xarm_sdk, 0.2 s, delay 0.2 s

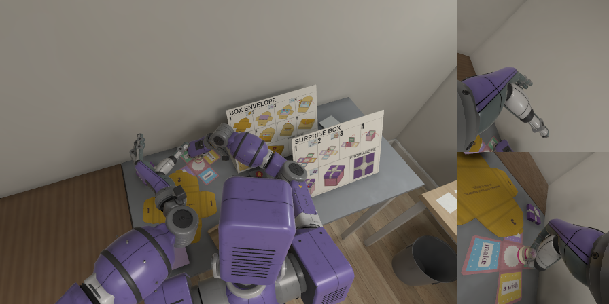R 659 -12 79, 34 -6 -94, 15 99 0, 12, tips 15 29 124, 15 66 125, 7 45 63, -10 43 56. L 428 105 526, 86 -50 -3, -50 -86 0, 96, tips 15 12 123, 21 -106 124, 4 -106 125, -13 -107 122. Base. Camera -8 86 1080, 53 -19 -83, -33 -94 0
right.set_servo_cartesian([659.2, -11.8, 79.2, -179.7, 20.1, 171.3])
right.set_gripper_position(102)
right.move_thumb(15.3, 28.7, 124.3)
right.move_index(15.4, 65.9, 125.0)
right.move_middle(6.6, 44.7, 63.1)
right.move_ring(-10.0, 43.3, 56.0)
left.set_servo_cartesian([428.4, 105.0, 526.2, 179.5, -88.1, -29.8])
left.set_gripper_position(850)
left.move_thumb(15.0, 12.0, 123.1)
left.move_index(21.1, -105.6, 124.2)
left.move_middle(4.0, -106.2, 125.3)
left.move_ring(-12.6, -106.9, 121.5)
base.move(0.0, 0.0, 0.0)

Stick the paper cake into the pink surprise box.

right.set_servo_cartesian([659.2, -8.1, 61.5, -179.9, 20.3, 171.3])
right.set_gripper_position(0)
right.move_thumb(16.0, 41.7, 120.2)
right.move_index(17.3, 52.9, 121.2)
right.move_ring(-10.0, 43.4, 56.0)
left.set_servo_cartesian([428.1, 104.7, 526.2, 180.1, -88.1, -30.4])
base.move(0.0, -0.2, 0.0)
